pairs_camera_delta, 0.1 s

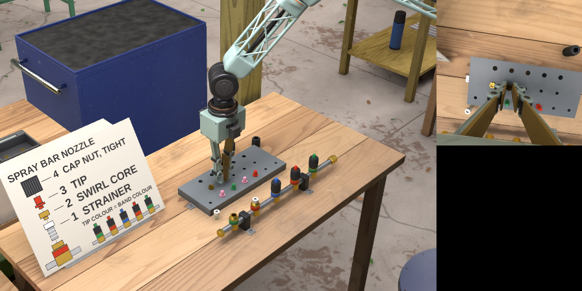R 13 92 1966, 0 82 57, 72 -39 57, 17. Base. Camera 1248, 0 -82 -57

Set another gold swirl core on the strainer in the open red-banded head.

position x=+4 y=-17 z=-19 grip=-5 | base forward=+0 left=+0 turn_left=+0.0
